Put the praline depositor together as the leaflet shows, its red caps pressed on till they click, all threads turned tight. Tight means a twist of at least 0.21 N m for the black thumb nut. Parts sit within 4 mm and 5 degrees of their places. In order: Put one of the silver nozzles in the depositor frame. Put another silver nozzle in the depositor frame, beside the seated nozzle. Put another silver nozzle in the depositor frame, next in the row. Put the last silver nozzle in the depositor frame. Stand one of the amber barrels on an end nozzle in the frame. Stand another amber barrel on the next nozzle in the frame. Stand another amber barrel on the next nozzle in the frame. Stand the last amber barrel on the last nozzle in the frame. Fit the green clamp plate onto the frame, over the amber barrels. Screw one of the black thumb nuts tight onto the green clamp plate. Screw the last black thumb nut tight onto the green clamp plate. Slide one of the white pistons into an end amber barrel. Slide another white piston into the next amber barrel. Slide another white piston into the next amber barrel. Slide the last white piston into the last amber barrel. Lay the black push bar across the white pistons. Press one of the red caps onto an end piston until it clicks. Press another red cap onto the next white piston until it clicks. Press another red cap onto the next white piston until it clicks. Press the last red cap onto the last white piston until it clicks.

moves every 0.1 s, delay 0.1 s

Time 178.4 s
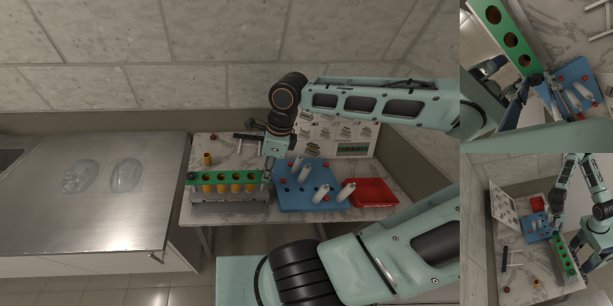C547 R531612333500600500507500600037e600533279

R500500500500444500500e518536523
R500500500500445500500
R499501500500445500500
R499500500500445500500
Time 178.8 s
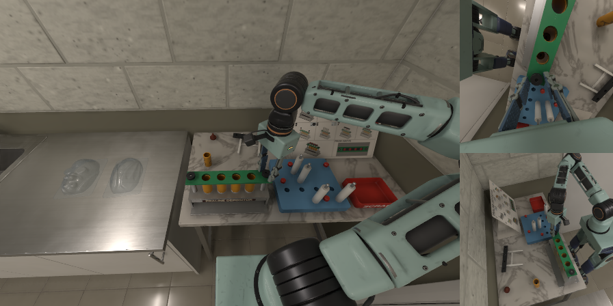C547 R531612333499600500430499571037e607549289

R500500500500445499500
R500500500500444500500e503519512
R500501500500449500500e501508505
R500500500500468500500
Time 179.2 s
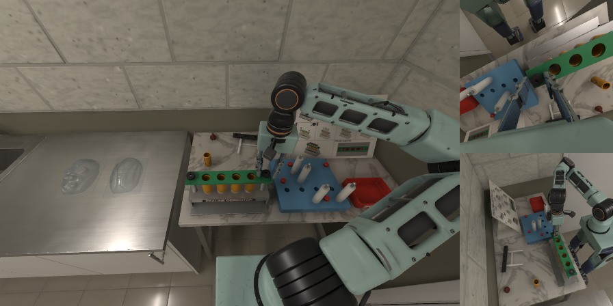C547 R531613333499600500400499497037e609557294

hold
R500500500
R500500499500500500500
hold
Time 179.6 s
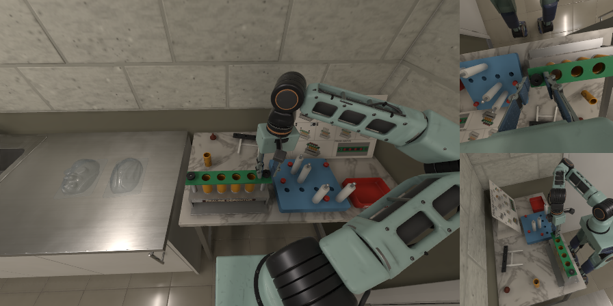C547 R531613333499600500401499487037e609558295

R500500500500500500485
R500500500500501500500
R500500500500506500500
R500500500500524500500
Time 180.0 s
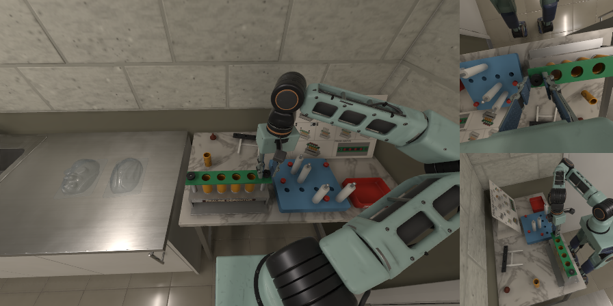C547 R531613333499600500400499491027e609558294

R500500500500543500500
R500500500500553500500
R501500500500553499493
R501500500500541499504
